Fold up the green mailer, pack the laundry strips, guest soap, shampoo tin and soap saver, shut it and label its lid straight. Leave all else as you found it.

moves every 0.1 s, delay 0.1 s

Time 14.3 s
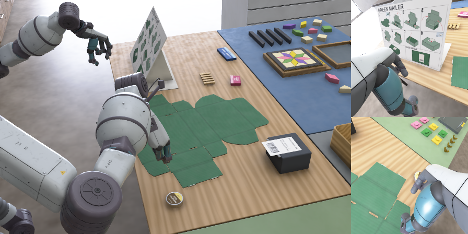C535 R476710494500594534545530416035t523520642i523596642m508555593e444659388 L410693625508598483456488411034t523480642i523405641m509446593e292690620

R500509500t500500497i500500498m500499500 L522524466496482500500t500500496i500499500m500500501
R499511500t500502495i500499500m500500499 L521525466495483501500t500494494i500502501m500500499
R501509500t500505495i500498501m501500497 L522524466495483501500t499503498i499498499m500500501e531512484
R501510500t500498498i500503500m500500501 L522525466496482500500t500502498i500498500e524486515
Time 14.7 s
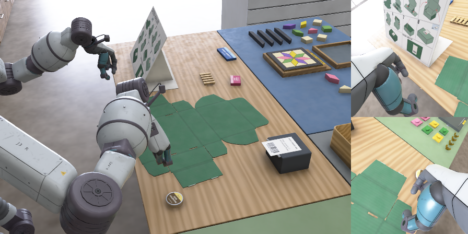C535 R476714494500594534544530416028t523524639i524592638m508554592e444659388 L420703610513597479481482404029t523476640i524407640m508446592e308702608

R500509501 L522525467496482500500t500498499i500502499m500500499e524468533
R500510501m500500503 L521525468495482500500t501501496i500499499m500500501e528467531
R500510500500501500500 L520524468495482500500e533474520
R500511499 L520525467494482500500m500500501e535483510
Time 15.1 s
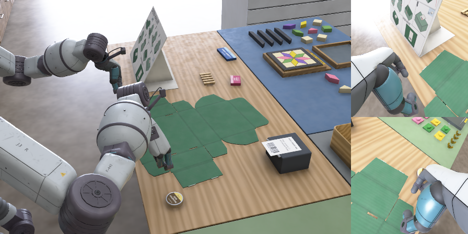C535 R476718494501594534544530416031t523523637i524594638m508554593e443661388 L431714595520595478508476403028t523475638i524409639m508446592e319693617

R501509500 L520522469495484500500t500501500e534490501
L513514481496490500500e522495498
R500501500 Le507497499
L499500500499500500500
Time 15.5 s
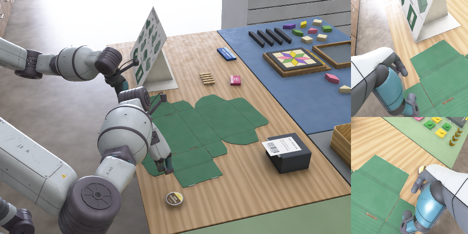C535 R477722494500594534544530415032t524522637i524595638m509554593e443662388 L439723583525594477529471409032t524478637i524406638m508446593e333689619

hold
R499503500 L500503499
R499514501 L501513496
R498525503 L500525494
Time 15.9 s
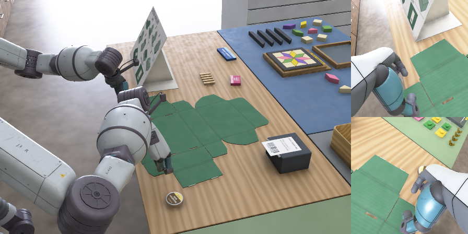C535 R476723494501594534544530415032t524522637i524595638m509554593e442663388 L439724583525594477529470409032t524478637i524406638m508446593e332689618

R497527504 L499528495
R498521504 L500521495
R498511506 L502512494e502503497
R496505509e502502507 L503506490e506502496
